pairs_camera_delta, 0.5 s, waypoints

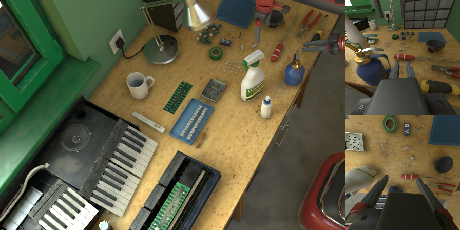R 363 -340 1688, 12 48 87, 52 -78 36, 80. L 555 -282 1739, -82 1 57, 29 -86 43, 17. Camera 1527, -12 -48 -87

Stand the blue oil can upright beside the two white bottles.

R: position x=+0 y=+1 z=-1 rotation rx=+0.1 ry=+0.0 rz=+0.0 | L: position x=+10 y=+27 z=-21 rotation rx=-1.5 ry=-5.7 rz=-9.3
